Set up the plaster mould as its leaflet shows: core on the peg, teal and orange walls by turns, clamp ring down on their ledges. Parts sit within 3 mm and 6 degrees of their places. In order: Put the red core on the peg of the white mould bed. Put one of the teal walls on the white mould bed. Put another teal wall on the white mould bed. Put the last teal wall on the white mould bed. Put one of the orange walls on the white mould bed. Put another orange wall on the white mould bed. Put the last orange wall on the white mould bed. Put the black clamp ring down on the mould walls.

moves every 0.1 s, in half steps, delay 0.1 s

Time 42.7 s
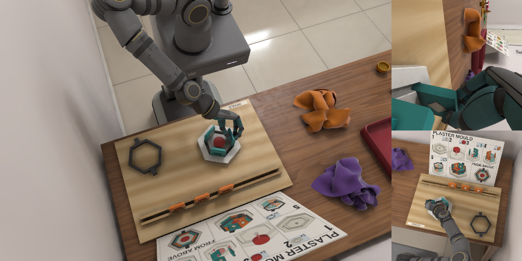C566 R529699333523573436595497530005t512529605i518546606m503547605e445620395

R500500500t501500500i500499500m500499500
Rt500499500i500501500m500501500
Rt500499500i500501500m500501500
Rt500498500i500502500m500503500
R501496497t500497500i500503500m500503500
R502486499t501493499i500509499m500507500
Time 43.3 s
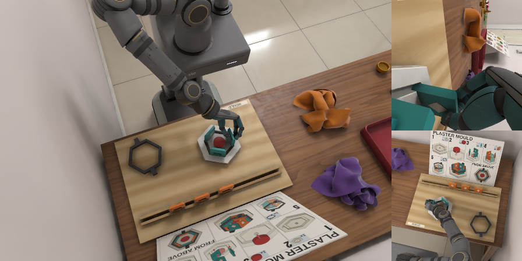C566 R529699333523573436595497530011t512526605i518549606m503550605e445620395

R501470497t501495499
R499444496500502500500t501497500
R492422490500508500500i500502500m500502500
R479420474500522500500
R463434454500538500500
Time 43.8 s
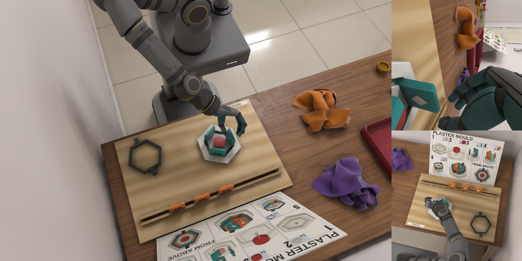C566 R528690332522573436596497528022t513521605i518557605m503556605e446615398

R444458427498560501500
R429478405496574501500
R418492392496584501500
R413498385496588501500e538480466
R411500384497590503500e550480453
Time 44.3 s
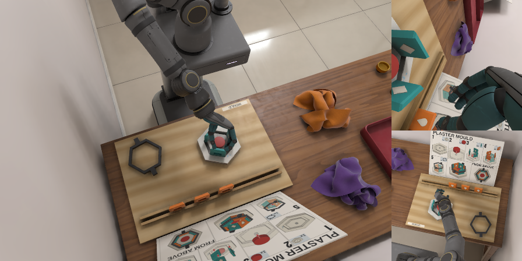C566 R515683316492573432599498486022t513522605i518557605m503556605e451606402

R410500382497590503500e561482440
R410498382498590505500e572486430
R409498381500590504500e573498423
R409498381500590504500e571518417
R413504384500588504500e563540412
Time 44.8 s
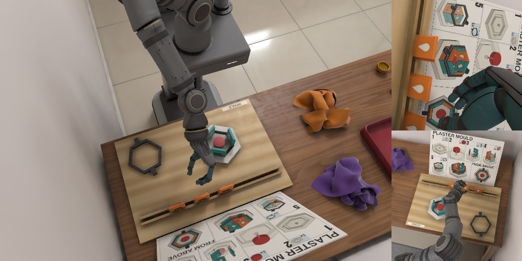C566 R496683293454572448573499432022t513522605i518557605m503556605e462603390

R425522400500578504500e548560413
R440544422500562504500
R462574452501540504500
R479592474501522502500
R492588490
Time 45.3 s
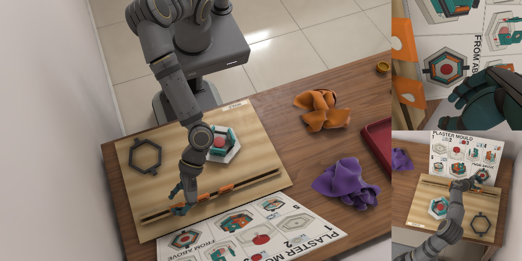C566 R482692277434571475535500406022t513522605i518557605m503556605e472616373

R497568497
R500540500
hold
hold
hold
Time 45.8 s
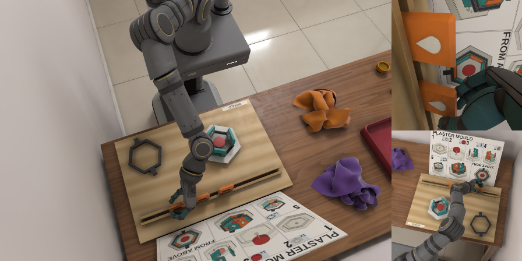C566 R482701277434571476534500406022t513522605i518557605m503556605e472621370

hold
R500500500t500509500i500493500m500491500
hold
Ri500493500
Ri499495500
Rt500503499
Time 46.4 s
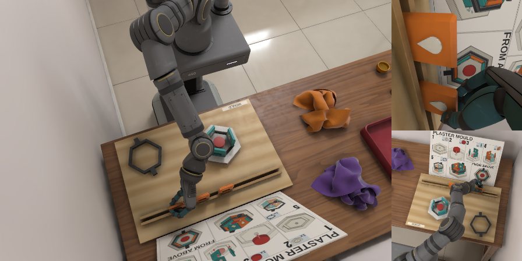C566 R482701277434571476534500406007t513529605i518550606m503549605e472621370

Rt500505499m501498500
Rt500506498i500496499m501498499
Rt500507498i500495499m501497499
Rt500508497i500494498
Rt500508497i500493497m500497498
hold
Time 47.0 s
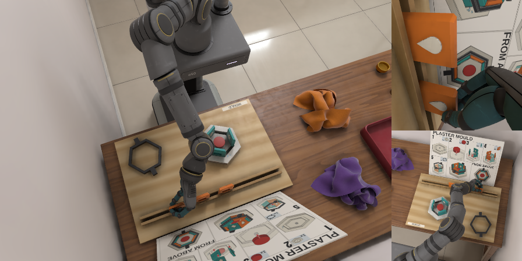C566 R482701277434571476534500406005t513530605i518548606m504548606e472621370

hold
hold
hold
R500498500
R500486500
R501470502e497486508
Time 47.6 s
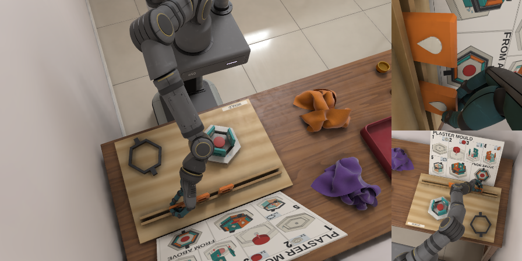C566 R482701277434571476534500406005t513530604i518547605m504548605e472621370

R505440507e497464520
R512414515500496500500e497446531
R533400537500490500500e501426547
R555402560500484500500e506414560
R578426586500476500500e509416567
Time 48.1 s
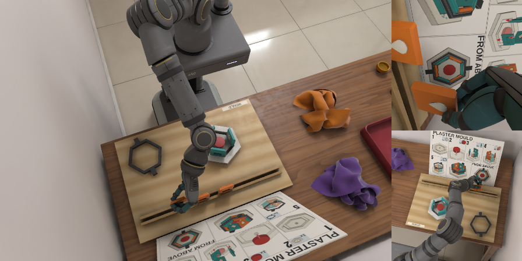C566 R485688280435571474537500407005t512530604i518547605m504548605e472614374

R592454602500468500500e511422569
R601478613502462499500e512434566
R605492616502458499500e513442561
R605498618502458499500e515450556
R605502616502458499500e518456553
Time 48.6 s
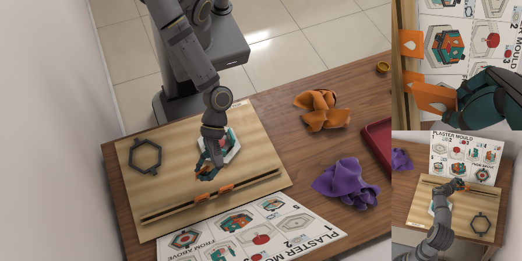C566 R504679299442571459557499418005t512530604i518547605m504548605e474599387

R601506613502462499500e519464544
R594510605502466499500e520472535
R575512585502476499500e516484520
R555514560502482499500
R531510535
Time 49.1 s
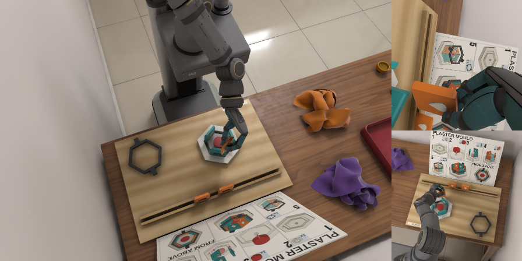C566 R523681321454571447575500434005t512530604i518547605m504548605e478592395

R515506516
hold
hold
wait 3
R499504498497504497500
R501508497493506494500
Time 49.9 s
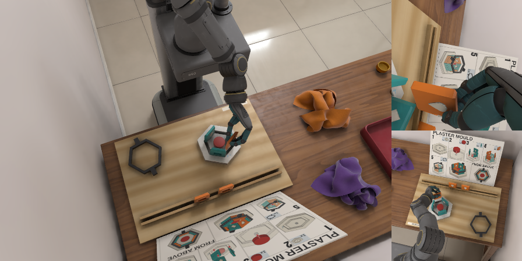C566 R525682323455571446577500436005t512530604i518547605m504548605e478592395

R501520497
R501532497
R499548498
R498558501499500498500e483548444
R498560501e483550444
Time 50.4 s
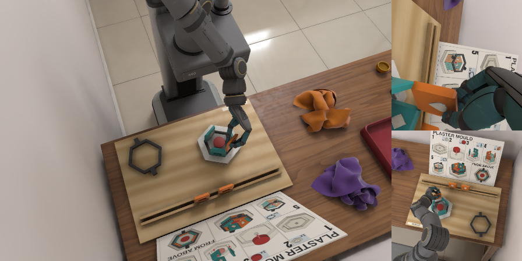C566 R525687322455571445575496434005t512530604i518547605m504548605e476598387

R499556503e486548452
R498544501e492538462
R498534501
R498526501
R500522500
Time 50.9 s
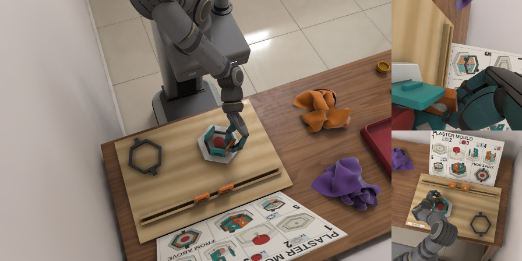C566 R525696323456571445575495434005t512530604i518547605m504548605e474604381

hold
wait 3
Rt500501500i499500500m500500501
R500498500t501500500i500499500m500499500
Rt500499500i500501500m500501500
Rt500499500i501501500m500502500
